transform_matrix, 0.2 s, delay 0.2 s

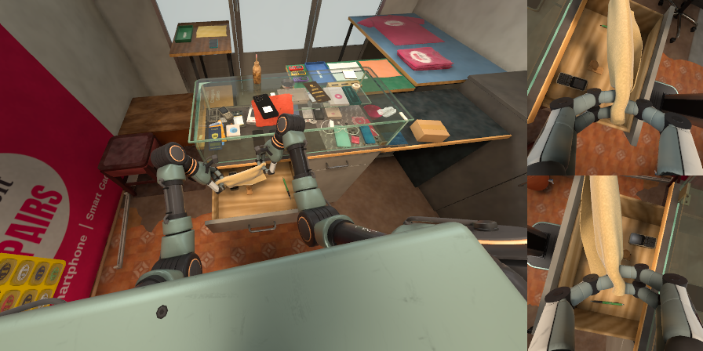R 525 -82 253, -2 41 -91, 97 23 8, 0, tips 0 -7 129, 12 9 131, -12 7 131. L 482 83 255, 2 -48 -88, -97 -23 10, 0, tips 0 13 129, 12 -3 131, -12 -5 131. Base. Camera 121 -13 864, 51 -10 -85, -19 -98 0
right matrix: -0.243 0.970 -0.021 0.525 0.881 0.230 0.412 -0.082 0.405 0.081 -0.911 0.253; gripper: 0.000; thumb: 0.000 -0.007 0.129; index: 0.012 0.009 0.131; middle: -0.012 0.007 0.131
left matrix: 0.248 -0.969 0.021 0.482 -0.846 -0.227 -0.483 0.083 0.472 0.102 -0.875 0.255; gripper: 0.000; thumb: 0.000 0.013 0.129; index: 0.012 -0.003 0.131; middle: -0.012 -0.005 0.131
base: 0.000 0.000 0.000

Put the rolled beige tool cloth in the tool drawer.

right matrix: -0.244 0.970 -0.021 0.525 0.881 0.231 0.413 -0.082 0.405 0.082 -0.910 0.237; thumb: 0.000 -0.002 0.126; index: 0.012 0.003 0.128; middle: -0.012 0.002 0.128
left matrix: 0.248 -0.968 0.020 0.482 -0.845 -0.227 -0.484 0.083 0.473 0.103 -0.875 0.239; thumb: 0.000 -0.002 0.120; index: 0.012 0.009 0.123; middle: -0.012 0.007 0.123
